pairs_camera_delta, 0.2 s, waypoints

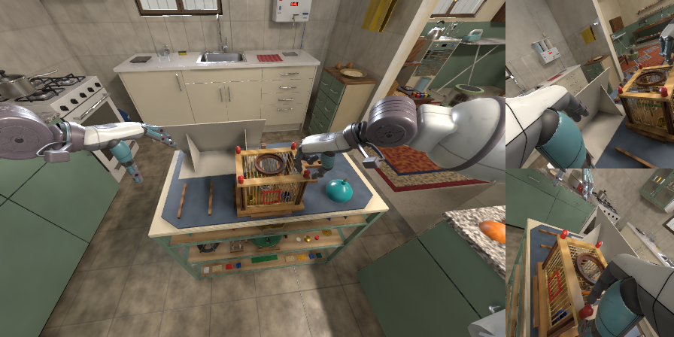R 182 7 556, 0 63 77, -84 -42 35, 17, tips 22 32 153, 23 84 155, 9 55 92. L -297 -27 512, 25 56 79, -46 78 -41, 119, tips 21 14 152, 30 -129 154, 5 -130 155. Base. Head -14 46. Camera 627, 0 -70 -72

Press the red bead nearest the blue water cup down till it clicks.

R: position x=+0 y=-21 z=-21 rotation rx=+0.1 ry=+0.0 rz=+0.0 grip=-1 thumb thumb_x=+0 thumb_y=+0 thumb_z=+0 index index_x=+0 index_y=+0 index_z=+0 middle middle_x=+0 middle_y=+0 middle_z=+0 | L: position x=-1 y=+0 z=-1 rotation rx=-0.3 ry=+0.2 rz=-0.3 thumb thumb_x=+0 thumb_y=-1 thumb_z=+1 index index_x=+0 index_y=+1 index_z=+0 middle middle_x=+0 middle_y=+0 middle_z=+0 | base forward=+1 left=+0 turn_left=+0.0 | head pan=+0.2 tilt=+0.0
